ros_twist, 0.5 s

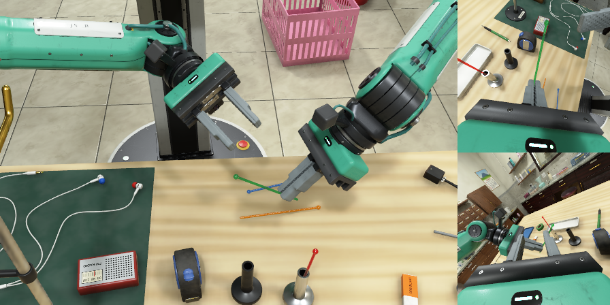R 590 71 215, 86 48 -15, 38 -81 -44, 40. L 639 141 119, 10 -65 -75, -99 -16 1, 2. Camera 1091 -23 711, -68 10 -73, 15 99 0

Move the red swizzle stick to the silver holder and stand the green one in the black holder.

right_twist: {linear: {x: 0.000, y: 0.000, z: -0.002}, angular: {x: 0.00, y: 0.00, z: 0.00}}
right_gripper: {position: 0.040}
left_twist: {linear: {x: -0.006, y: -0.016, z: 0.069}, angular: {x: -0.61, y: -0.10, z: 0.00}}
left_gripper: {position: 0.000}
